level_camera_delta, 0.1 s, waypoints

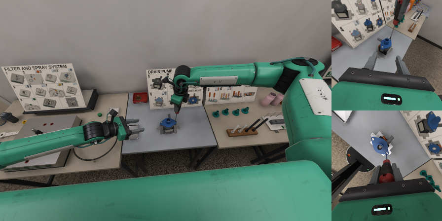R 68 522 416, -1 100 1, 48 0 88, 33. L -140 551 319, 74 50 45, 53 -2 -85, 55. Base. Head -5 53. Camera 1622, 0 80 60, 100 0 0

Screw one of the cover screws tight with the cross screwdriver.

R501500501500428499467 L499500499499500501500 B500500500 E499499
